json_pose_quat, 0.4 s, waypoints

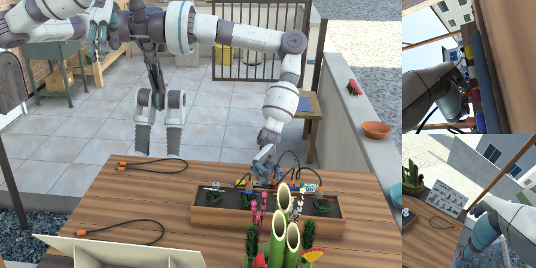R 595 65 567, 1 0 -100, 100 0 1, 119, tips 21 -14 152, 30 130 154, 6 130 155. L 574 647 83, 78 57 -25, -63 73 -28, 0, tips 14 -46 132, 27 -70 136, 9 -56 79. Camera 1709 598 926, -85 -17 -50, -19 98 -2
{"right": {"position": [0.595, 0.065, 0.567], "rotation": [0.003, 0.707, 0.708, 0.003], "gripper": 0.119, "thumb": [0.021, -0.014, 0.152], "index": [0.030, 0.130, 0.154], "middle": [0.006, 0.130, 0.155]}, "left": {"position": [0.574, 0.647, 0.083], "rotation": [0.604, -0.352, 0.707, 0.105], "gripper": 0.000, "thumb": [0.014, -0.046, 0.132], "index": [0.027, -0.070, 0.136], "middle": [0.009, -0.056, 0.079]}}

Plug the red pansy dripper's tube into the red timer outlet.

{"right": {"position": [0.598, 0.069, 0.566], "rotation": [0.003, 0.707, 0.707, 0.001]}, "left": {"position": [0.569, 0.652, 0.068], "rotation": [0.601, -0.353, 0.709, 0.104], "thumb": [0.029, -0.072, 0.116], "index": [0.033, -0.042, 0.116]}}
